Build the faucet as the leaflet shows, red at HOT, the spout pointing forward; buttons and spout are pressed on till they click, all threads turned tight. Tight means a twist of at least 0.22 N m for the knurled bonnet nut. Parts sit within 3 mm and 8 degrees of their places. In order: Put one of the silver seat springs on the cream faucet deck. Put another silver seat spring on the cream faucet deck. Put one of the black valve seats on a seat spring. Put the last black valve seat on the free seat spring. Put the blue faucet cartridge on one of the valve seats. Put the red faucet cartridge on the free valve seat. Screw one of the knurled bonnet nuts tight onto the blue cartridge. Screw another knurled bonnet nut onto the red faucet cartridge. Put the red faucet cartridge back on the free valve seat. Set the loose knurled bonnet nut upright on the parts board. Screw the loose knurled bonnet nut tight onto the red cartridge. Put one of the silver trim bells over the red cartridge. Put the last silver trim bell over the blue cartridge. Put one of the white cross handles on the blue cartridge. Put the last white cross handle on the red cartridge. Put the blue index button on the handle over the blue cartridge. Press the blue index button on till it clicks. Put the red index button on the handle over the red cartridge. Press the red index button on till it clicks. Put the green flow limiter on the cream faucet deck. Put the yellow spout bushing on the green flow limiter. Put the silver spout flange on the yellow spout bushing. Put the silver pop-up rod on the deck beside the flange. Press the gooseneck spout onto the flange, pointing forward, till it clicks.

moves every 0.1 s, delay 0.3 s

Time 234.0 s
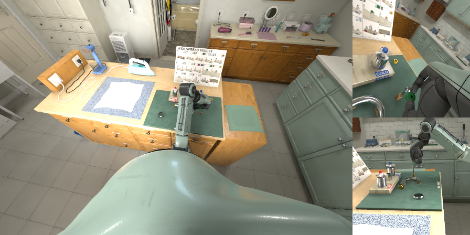C556 R538660383500600500593500537007t522536629i524573630m508552578r487549570e503650297

R479507548m500502499r500502499
R480511545
R482513541
R486513532
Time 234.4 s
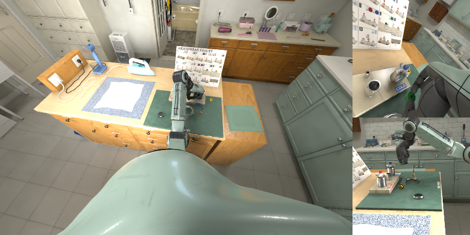C556 R529661404500600499593500536008t522536629i524573630m508553576r487551568e499640312

R491512521
R496510511
R499507504
hold
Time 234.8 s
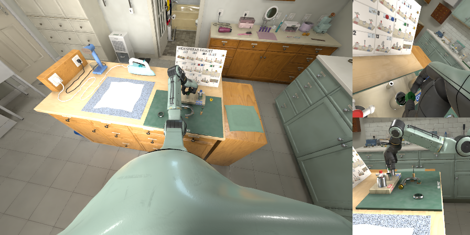C556 R523666418500600499593500537009t522536629i524573630m508554576r487552568e496631320

hold
hold
R500503499498500502500
R500505499497500504500
